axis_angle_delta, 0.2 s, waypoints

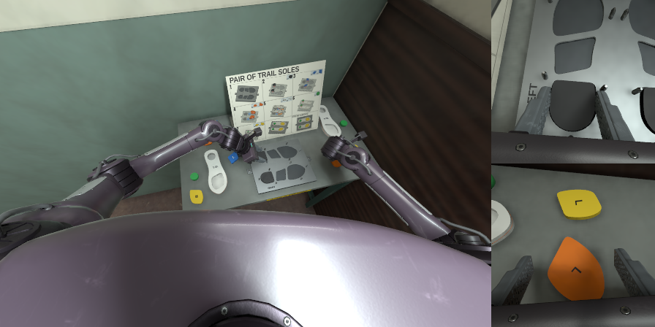R 495 -409 911, 34 -59 -73, -87 -49 0, 87. L 488 -54 890, 16 -60 -78, -97 -26 0, 47. Base. Camera 119 1 1533, 45 2 -89, 4 -100 0

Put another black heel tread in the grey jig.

right position: 0.0 -0.1 0.0; rotation: 0.36 -0.04 0.93 0.4
left position: -0.1 0.0 0.0; rotation: 0.92 -0.20 0.33 0.1; gripper: 5.5
base: 0.0 0.0 0.0
